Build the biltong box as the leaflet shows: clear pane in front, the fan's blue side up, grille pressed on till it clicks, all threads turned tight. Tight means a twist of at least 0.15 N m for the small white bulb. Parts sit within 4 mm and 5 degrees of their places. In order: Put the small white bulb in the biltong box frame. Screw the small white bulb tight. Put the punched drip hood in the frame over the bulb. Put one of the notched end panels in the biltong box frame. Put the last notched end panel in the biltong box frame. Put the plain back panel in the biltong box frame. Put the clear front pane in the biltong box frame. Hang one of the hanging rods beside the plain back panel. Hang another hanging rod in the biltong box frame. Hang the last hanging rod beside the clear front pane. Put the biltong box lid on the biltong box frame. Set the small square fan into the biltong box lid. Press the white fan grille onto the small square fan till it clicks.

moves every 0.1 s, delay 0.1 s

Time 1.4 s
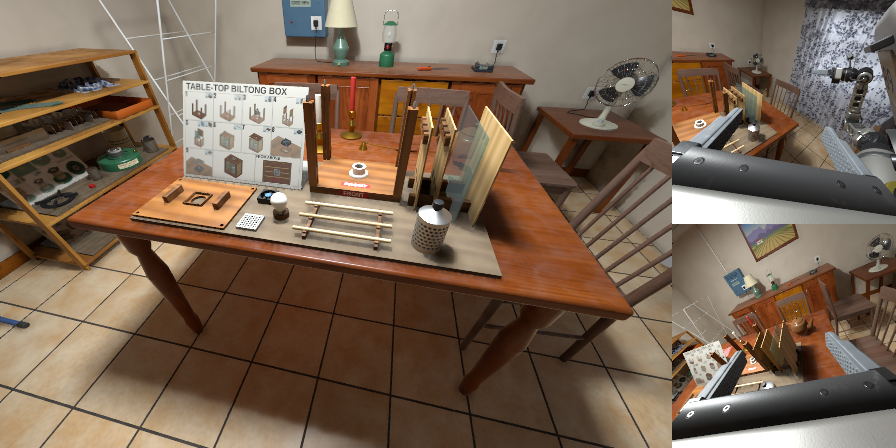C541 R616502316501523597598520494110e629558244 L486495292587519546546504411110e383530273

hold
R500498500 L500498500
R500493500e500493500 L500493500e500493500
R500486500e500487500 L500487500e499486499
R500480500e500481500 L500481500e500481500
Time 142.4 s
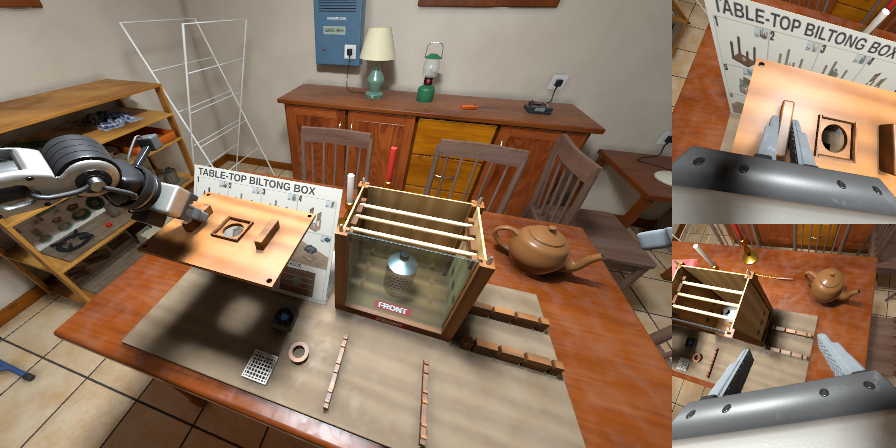C541 R607555310493582557599500513090e632540216 L434584357517582555595500470015e382532270

L544470508e520484529
L548478506
L551485504
L553491503
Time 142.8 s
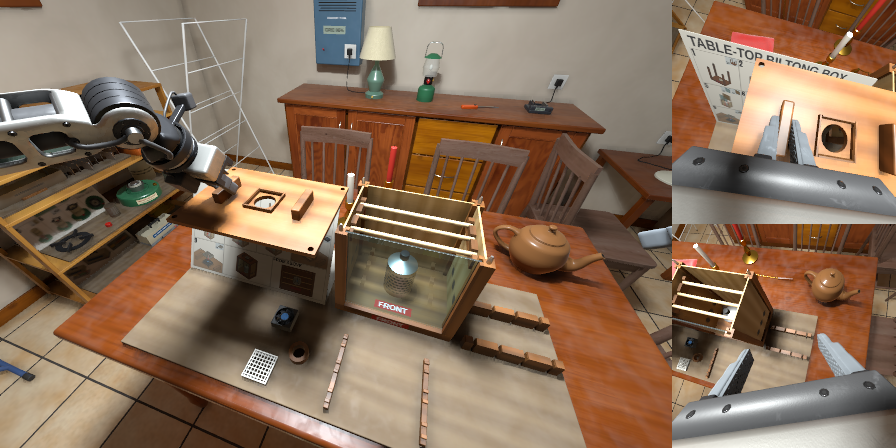C541 R607555310493582557599500513090e632540216 L453570361517582555595500470015e390526283

L554495502
L554497501500501499500
L554497500e538493526
L554498500e541492524
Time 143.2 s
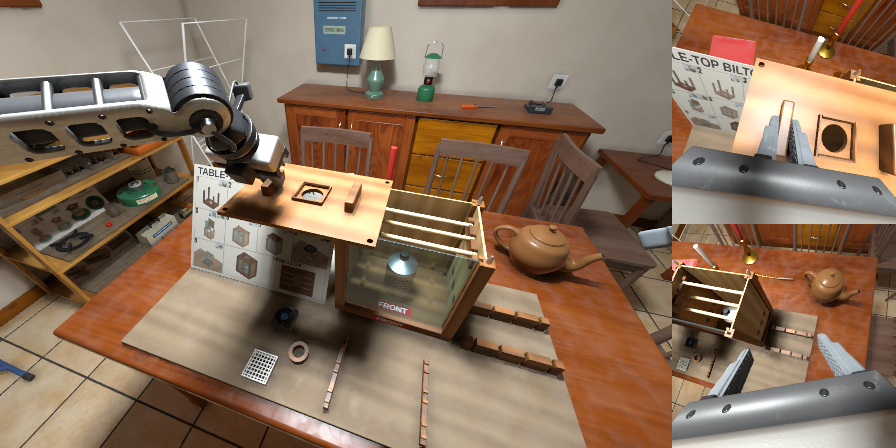C541 R607555310493582557599500513090e632540216 L479568362517582555595500470015e409522299

L554498500
L554499500
L554499500
L554500501
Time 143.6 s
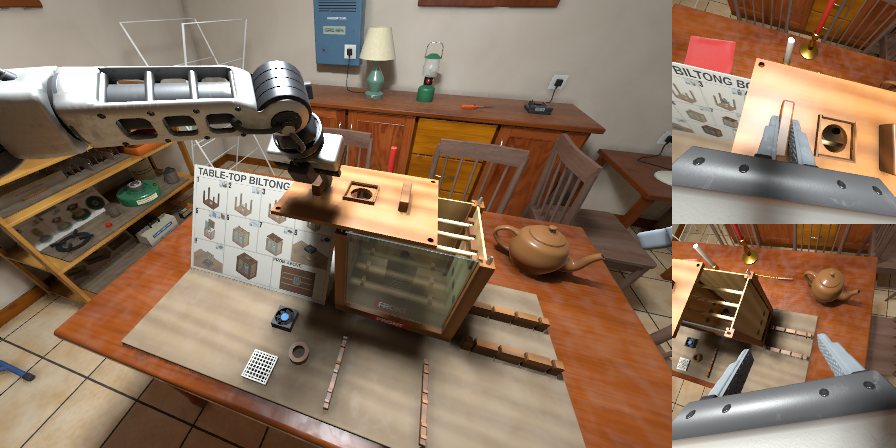C541 R607555310493582557599500513090e632540216 L502568363517582554595501470015e429521308

L552503501500501499500
L542511500
L529516500
L514512500
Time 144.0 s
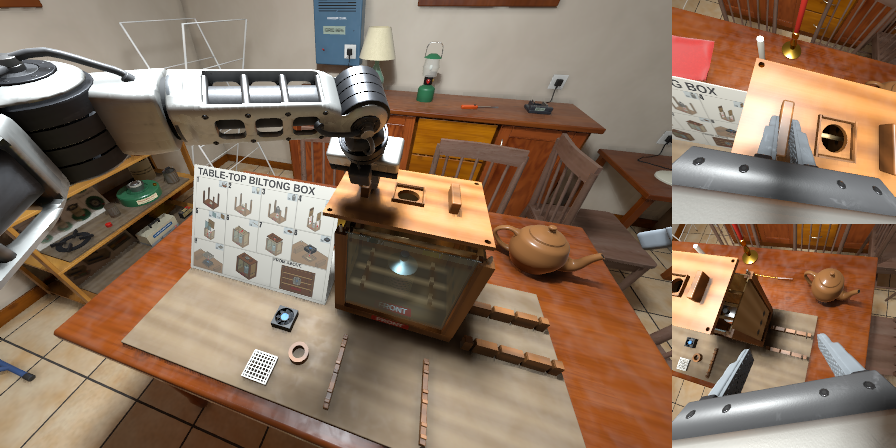C541 R606555310493582557599500513090e632540216 L521570363517582554595501470015e443522311

hold
hold
L500500499500501499500
hold
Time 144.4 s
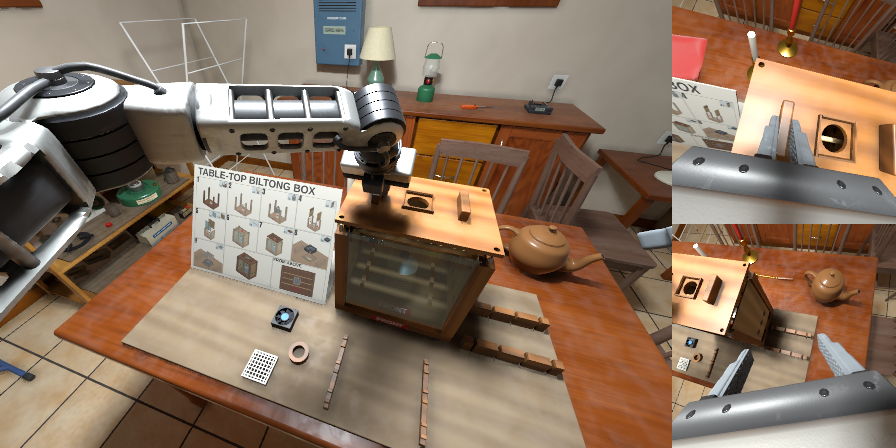C541 R607555310493582557599500513090e632540216 L525573363517582554595500469015e447524311

L500499500500500499500
L499499500
L499502500
L500505500501500499500
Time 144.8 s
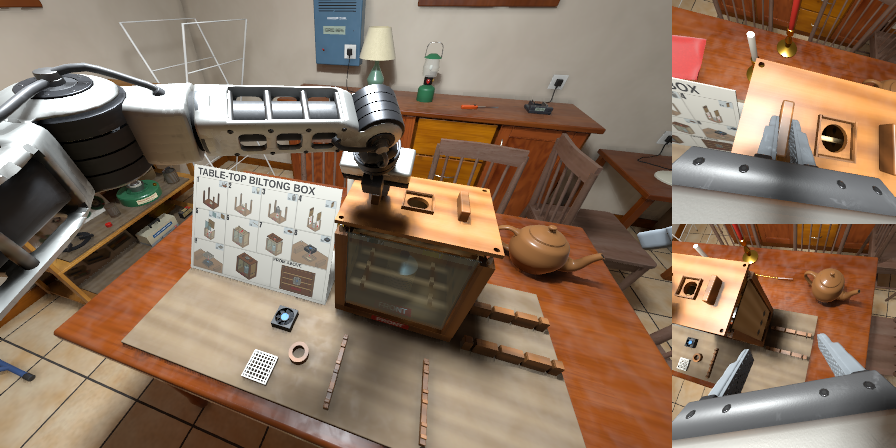C541 R607555310493582557599500513090e632540216 L525574363518582555595500469015e446524311

L500506500
L500507500500500499500
L500507500
L500507500
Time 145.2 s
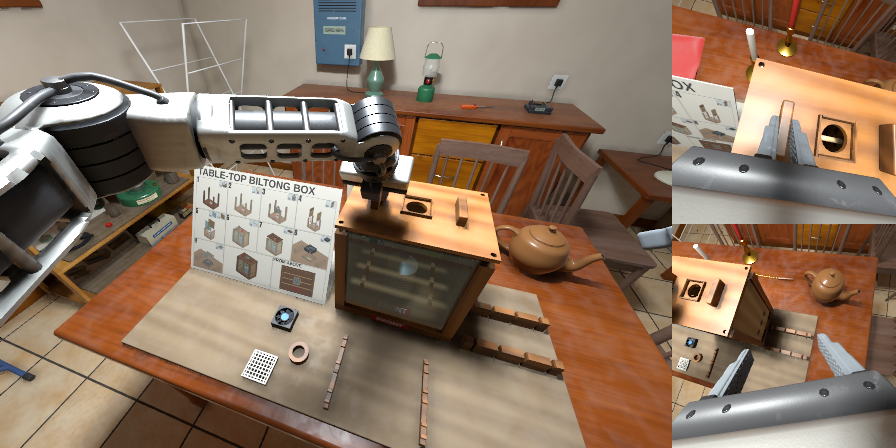C541 R607555310493582557599500513090e632540216 L525577363518581555595500469015e446526311

L500507500e500500500
L500507499
L500503499
hold
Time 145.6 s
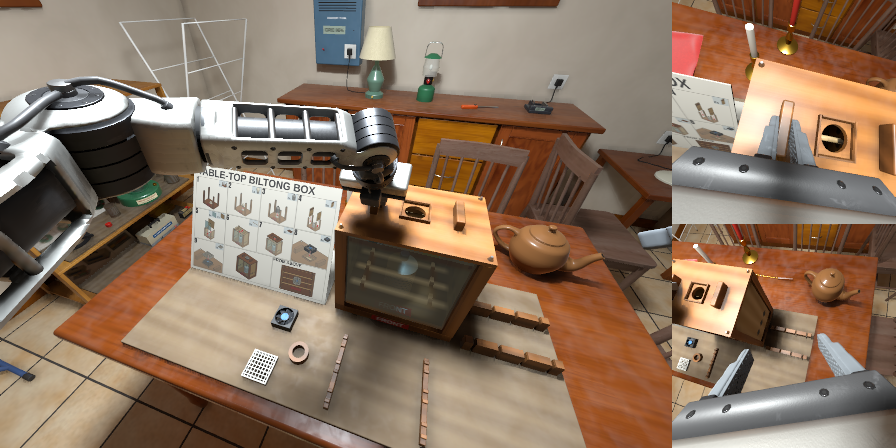C541 R607555310493582557599500513090e632540216 L525580363518581555595500469015e446526311

hold
L500501500500500500525
hold
hold
hold
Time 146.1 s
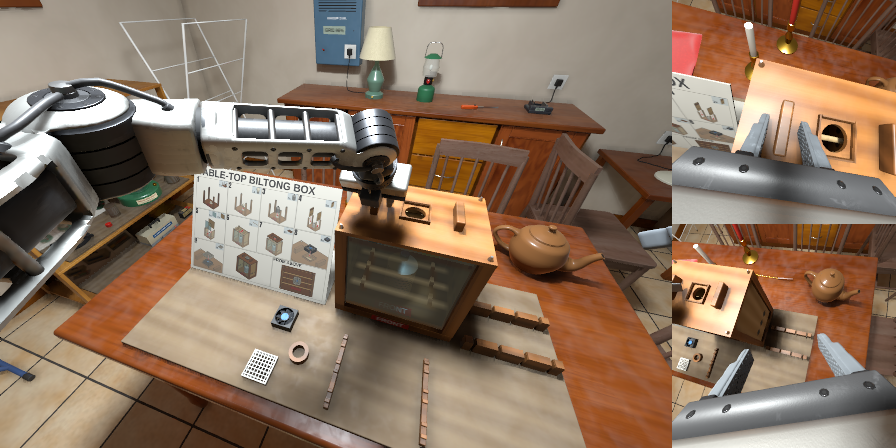C541 R607555310493582557599500513090e632540216 L525580364518582555595500469040e446527311

L498489498
L496469494
L490461484499500500500
L481471470498500501500
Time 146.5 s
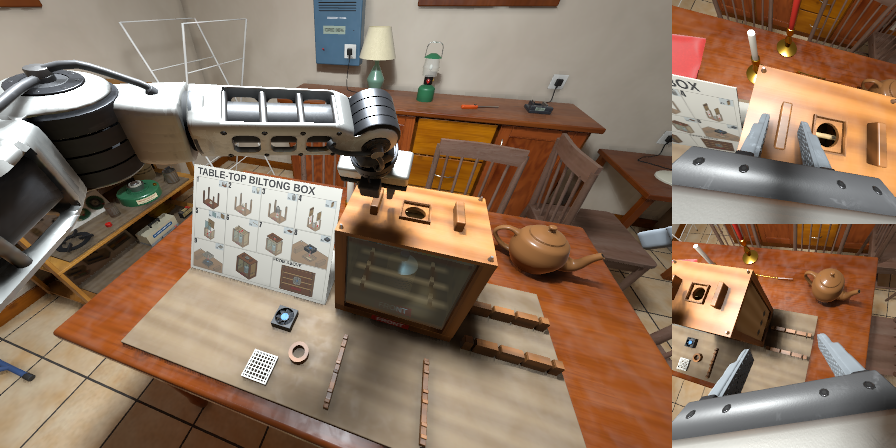C541 R606555310493582557599500513090e632540216 L522570360519582555595499469040e443521310

L472487463498500501529
L467502462498500500500
L466515465498500500500
L467528471
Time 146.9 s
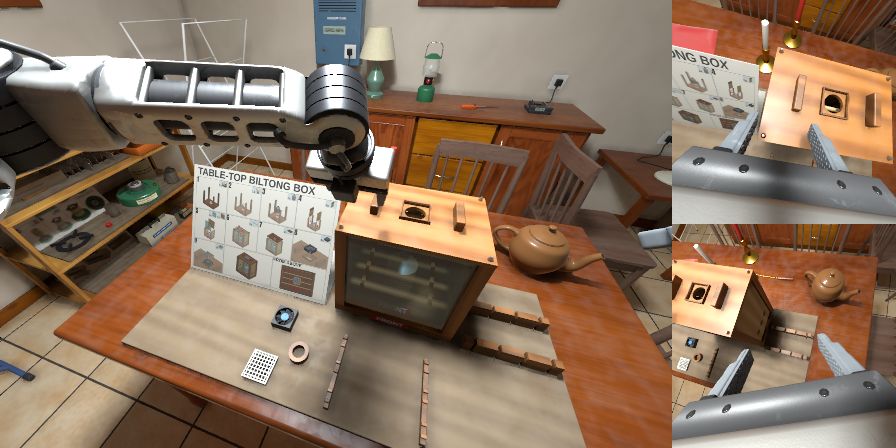C541 R607555310493582557599500513090e632540216 L511568346519583553595499468069e432518308

L469536478498499501500e471513493
L470541483497499501500e475517493
L471543487e475519492
L472546490498500501500
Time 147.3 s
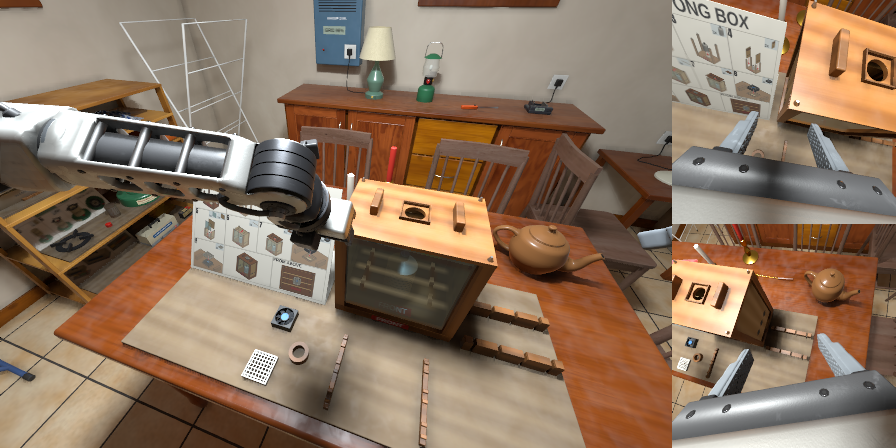C541 R607555310493582557599500513090e632540216 L496586336517584551595499469069e416527304

L474546493
L475546495498500501500
L475547497
L476547499498499500500e487522490
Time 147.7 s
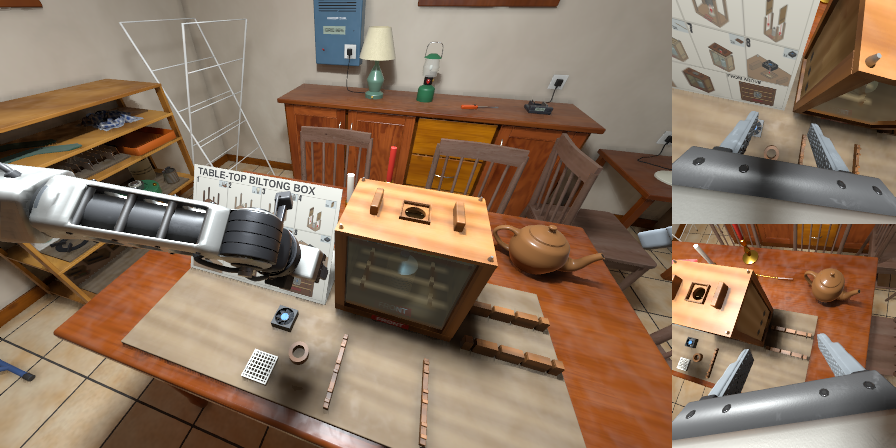C541 R607555310493582557599500513090e632540216 L487603334516586549595499469069e410535301

L477548501498499501500e491519492
L478548502498499501500e493521492
L479548503498499501500e495521493
L481549503498499501500e499520495
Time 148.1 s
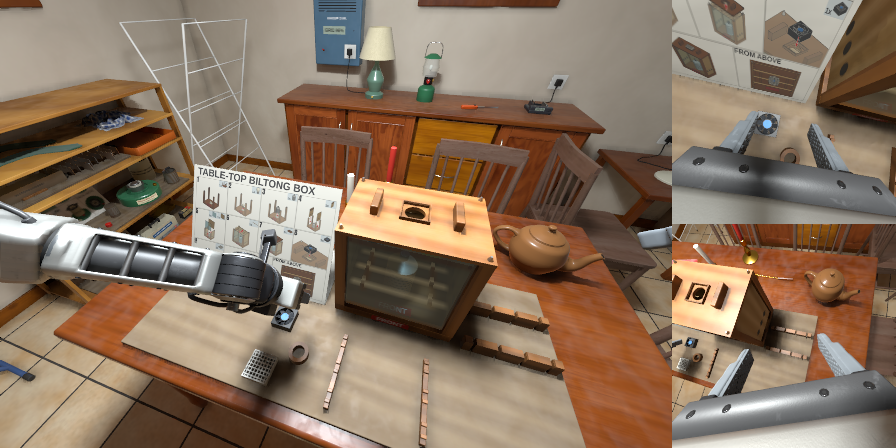C541 R606555310493582557599500513090e632540216 L477624335515587546596499471069e405544297

L487538502
L494518501499500500500
hold
hold
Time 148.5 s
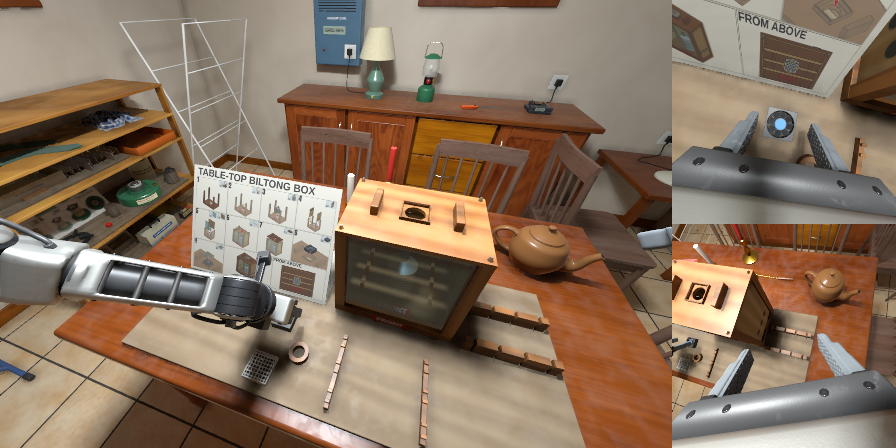C541 R607555310493582557599500513090e632540216 L472637335514588545596499471069e405551295

hold
hold
L500511501
L500523502500500501500
L500525501
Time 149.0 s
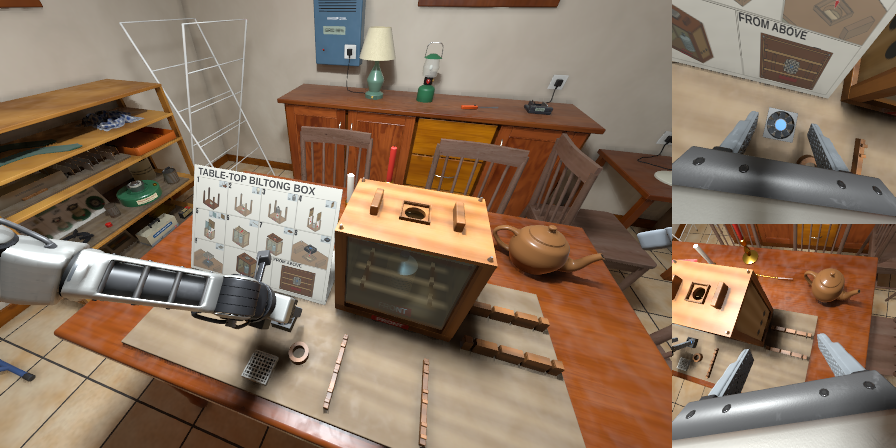C541 R607555310493582557599500513090e632540216 L472641336514588545596500471069e407554296

L500518500
L500510500
hold
hold
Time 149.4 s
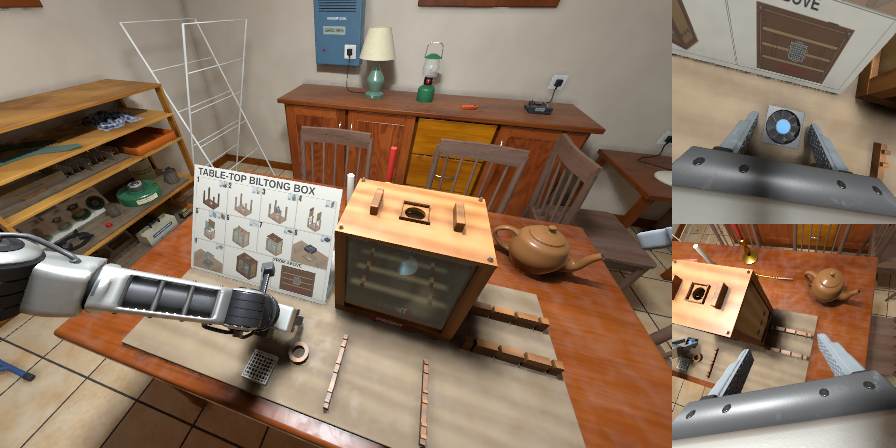C541 R607555310493582557599500513090e632540216 L472647336513588545596500471069e408557295

L500499500500500500460
L499499500500500500460
L499500500500500500460
L500500500500500500490
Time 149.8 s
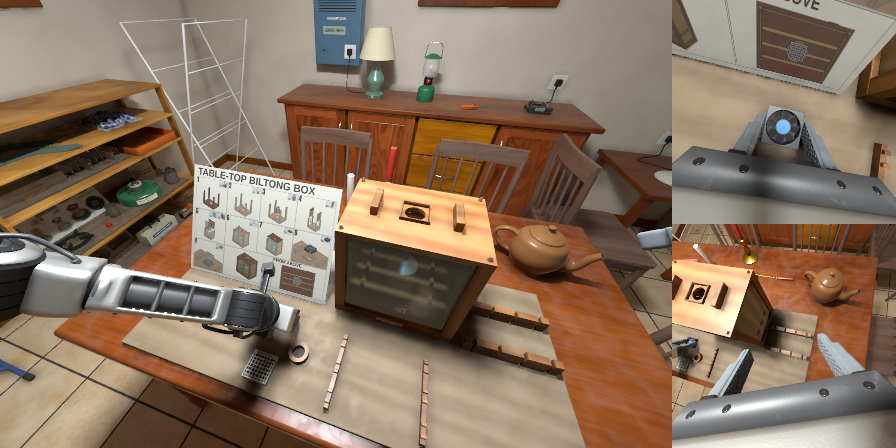C541 R607555310493582557599500513090e632540216 L472647336513588545596500471049e408557295

L500497500500500500490
L500478500500500500490e494484502
L501457502e490473502
L504448505e492469503
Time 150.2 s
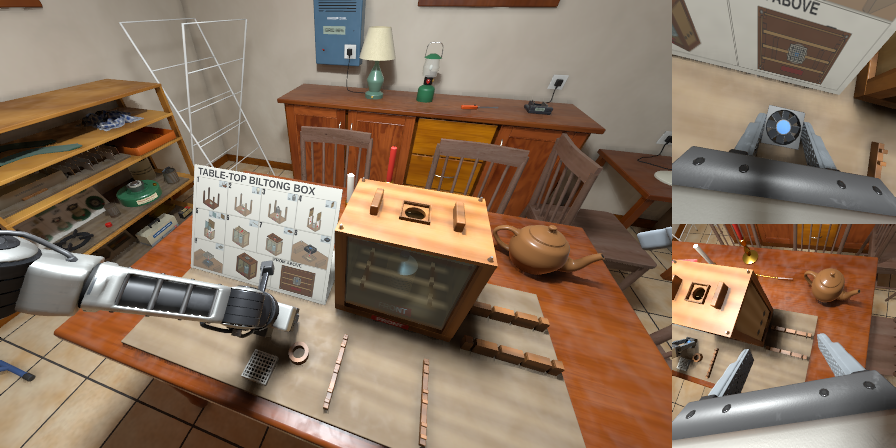C541 R607555310493582557599500513090e632540216 L472643336513588545596500471049e407555295

L507448510500501500500e496470504
L510450513e500472505
L512450514e504472506
L513450515e505472506
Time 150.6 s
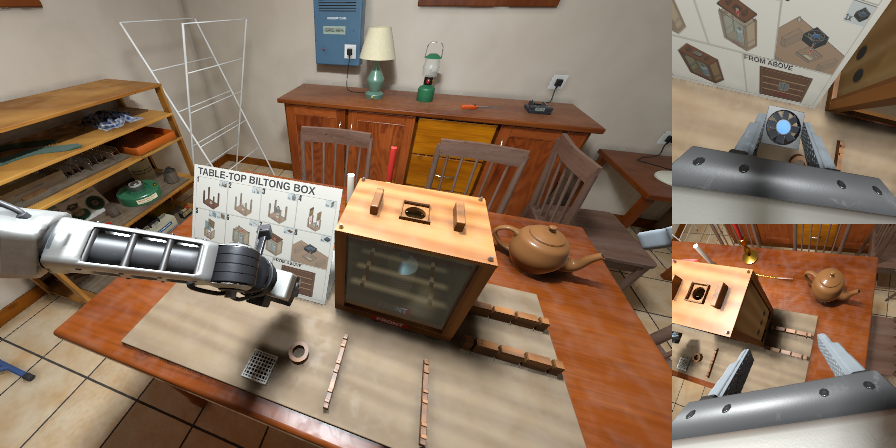C541 R607555310493582557599500513090e632540216 L475621340514588545596500471049e404542297

L514451515e508472506
L514451514
L516451514
L519452513
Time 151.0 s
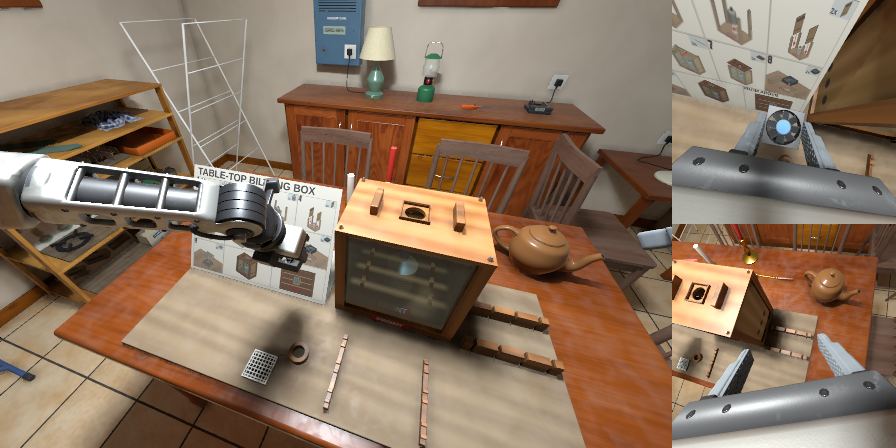C541 R607555310493582557599500513090e632540216 L480599346514588545596500470049e407530299

L522454512
L526456511
L531459510e528478509
L538466509
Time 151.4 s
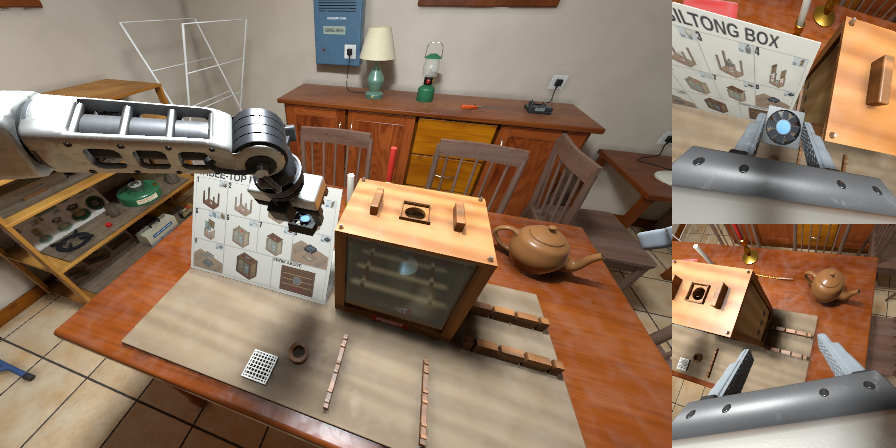C541 R607555310493582557599500513090e632540216 L492577352514588545596500470049e418519304

L544473508
L549482506
L551488505
L552495504
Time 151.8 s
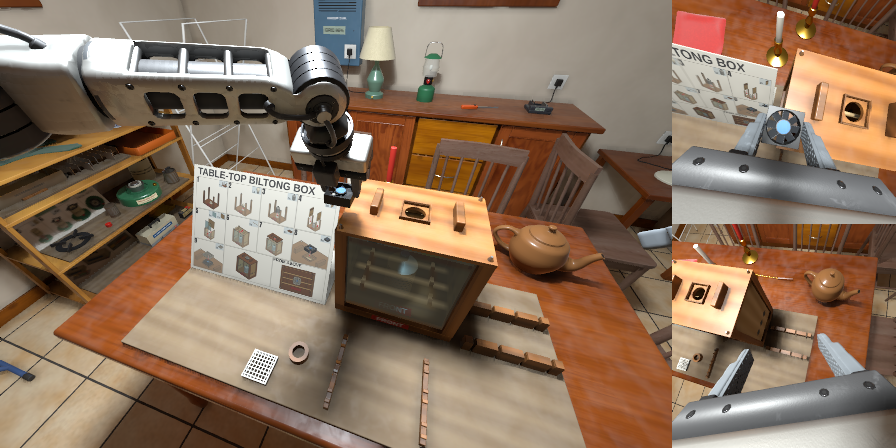C541 R607555310493582557599500513090e632540216 L508567355514589544596500470049e433515307

L553500504501501499500
L553505503
L550509503
L539517502
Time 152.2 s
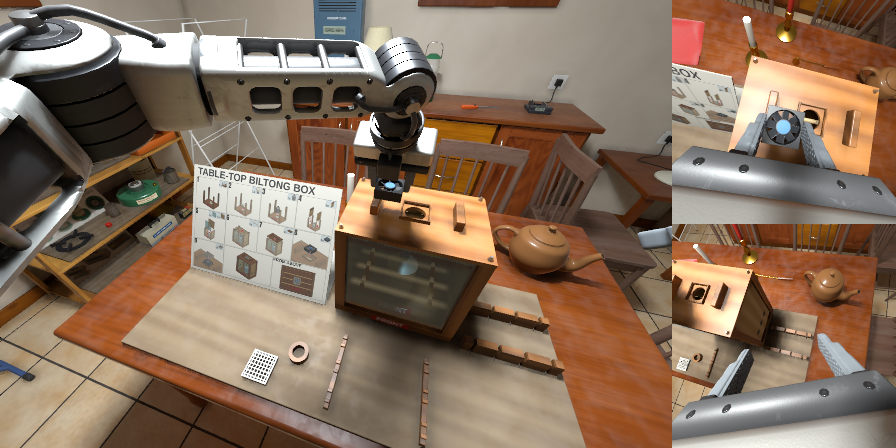C541 R607555310493582557599500513090e632540216 L531566356514588545595500470049e455516309

L526522502
L512516502
L503506501
hold
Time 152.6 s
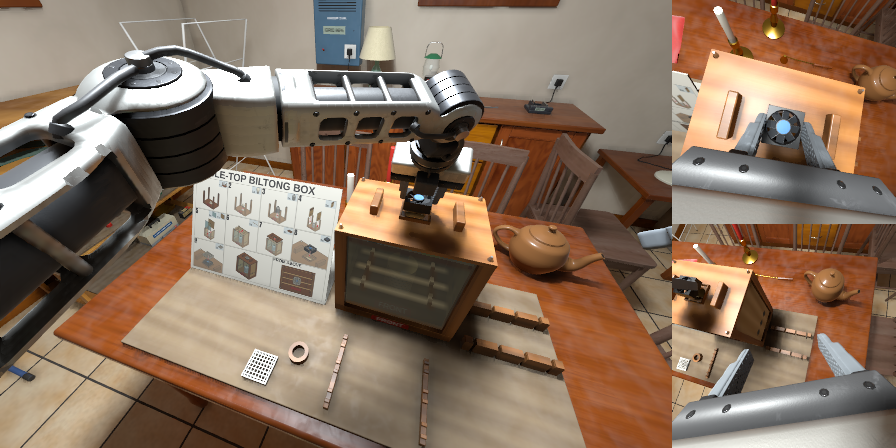C541 R606555310493582557599500513090e632540216 L544574357514588545595500470049e468521308

hold
L500504500499500501500
L500507499
L500508499
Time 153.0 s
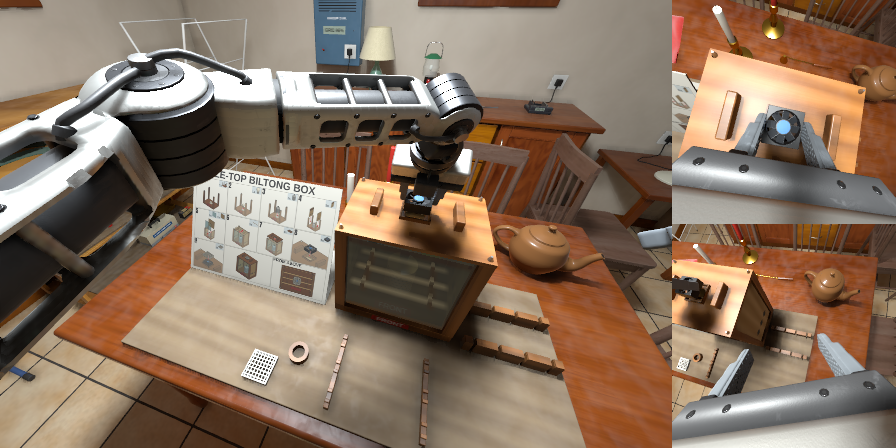C541 R607555310493582557599500513090e632540216 L544575357514589544595500470049e469522308

L500508500
L500508500
L500507500
hold
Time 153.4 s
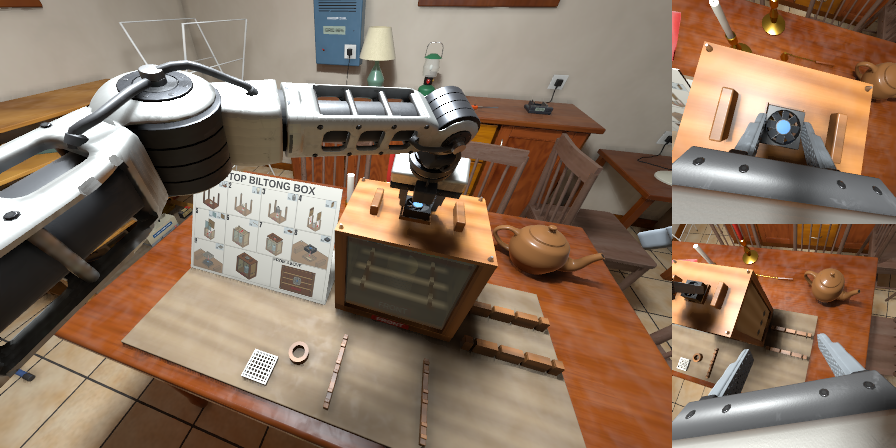C541 R607555310493582557599500513090e632540216 L544578357514589544595500470049e469523308

hold
L500501500500500500519
hold
hold
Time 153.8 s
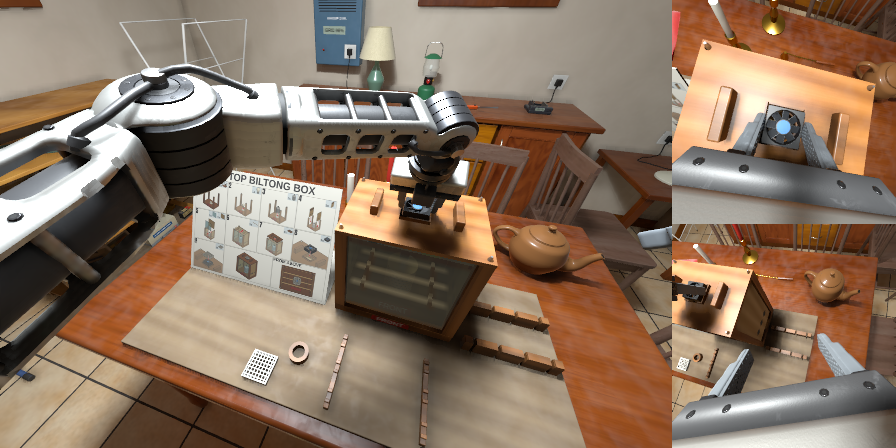C541 R607555310493582557599500513090e632540216 L544579357514588545595500470066e468524308

hold
L499497500500501500500
L495484498499504500500
L488471495499507499500
L474476491500512499500e460484505
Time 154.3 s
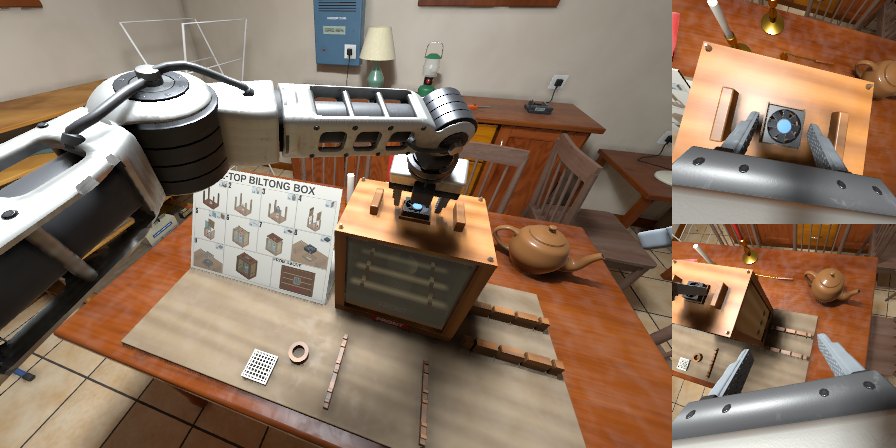C541 R607555310493582557599500513090e632540216 L543576357515589544595500467068e467522308

L463489487500516499505e444488504
L456499485500518498500e437498502
L454505484499518498507
L454510484499518498500
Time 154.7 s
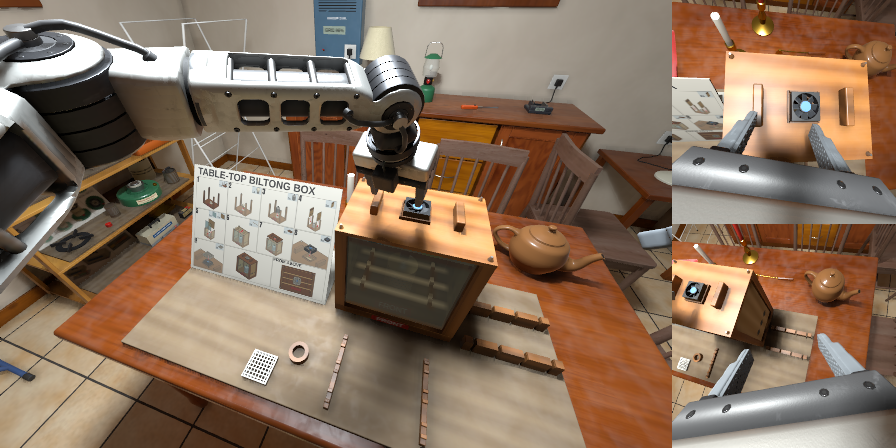C541 R607555310493582557599500513090e632540216 L529570351526588540585498448073e445518310

L455514485499519498500
L456521487499519498500
L458527488499518498500
L461532487500518498500
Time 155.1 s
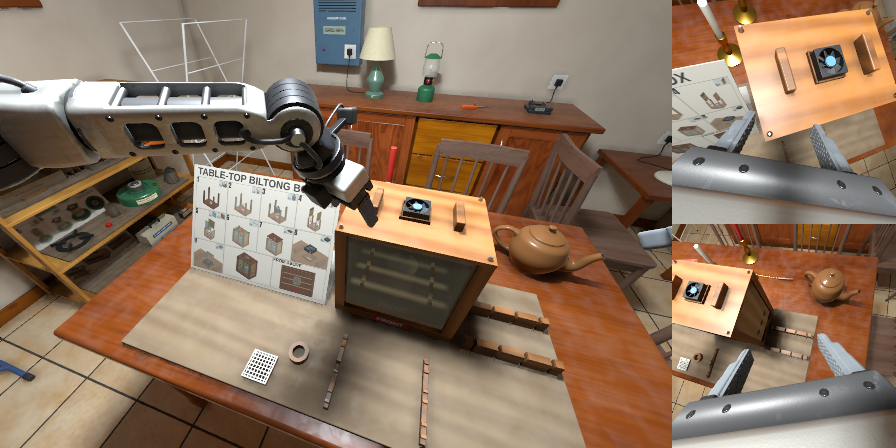C541 R607555310493582557599500513090e632540216 L509575345539587530568495427077e420524305

L464534486500518498500
L467537484500518498500
L470538482500518498500e474519480
L472539479500518499500e477517480
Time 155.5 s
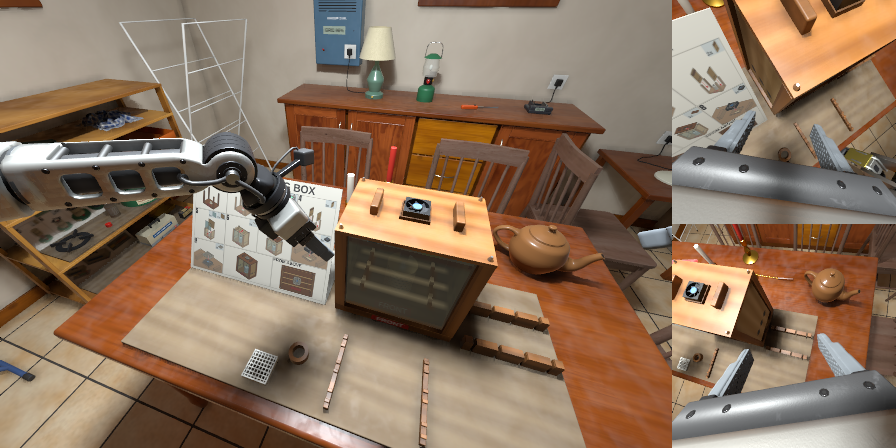C541 R607555310493582557599500513090e632540216 L493590339548586519546494411077e403535296

L473539476501518499500e480517480
L474539475501518498500
L475539473501518498500
L476538473502518499500
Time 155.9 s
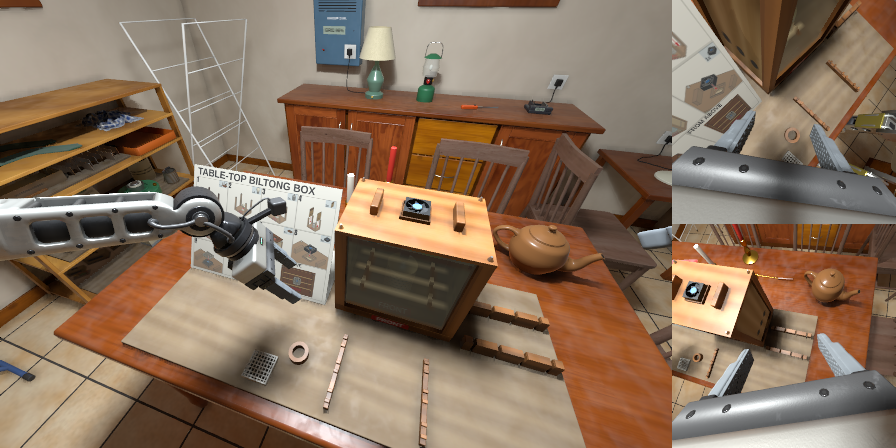C541 R607555310493582557599500513090e632540216 L480609327554584504517494402077e392544285

L476538472502518499500
L476538472501518498500
L477539472502518498500
L479541473503518498500
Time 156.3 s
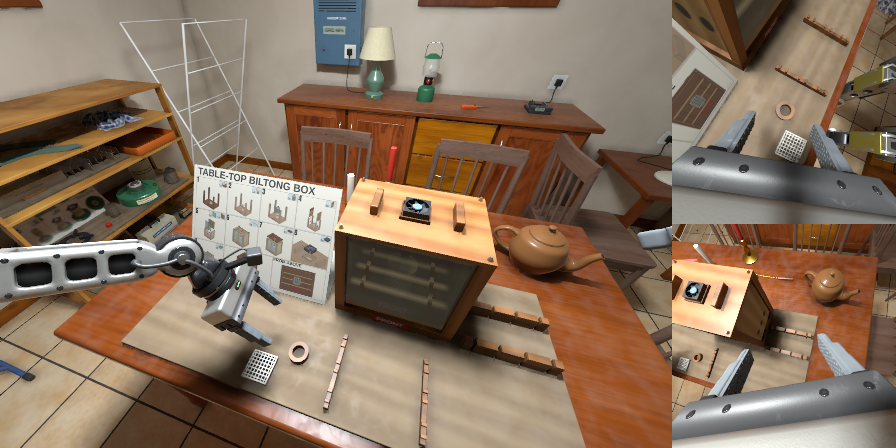C541 R607555310493582557599500513090e632540216 L470626315556583491490496401077e388551278

L482539475503517498500
L489524485502511499500
L497508495
hold
